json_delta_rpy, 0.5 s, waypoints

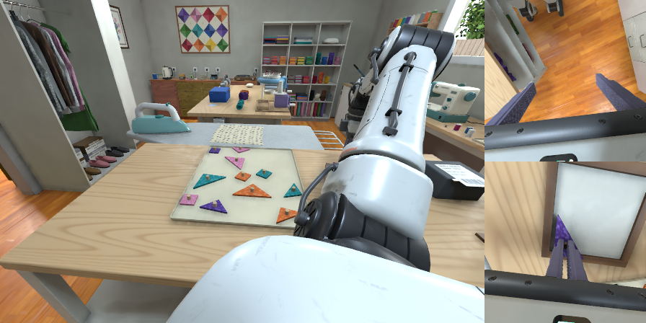R -12 -791 59, 1 0 -100, 0 100 0, 8. L 492 182 363, 0 0 -100, 0 100 0, 128. Base. Head -68 30. Camera 104 -84 418, 32 -80 -50, -93 -37 0

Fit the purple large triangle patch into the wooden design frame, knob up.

{"right": {"position": {"x": 0.0, "y": -2.0, "z": -10.5}, "rotation": {"roll": 0.0, "pitch": 0.4, "yaw": -0.1}}, "left": {"position": {"x": 0.1, "y": 0.4, "z": -0.1}}}
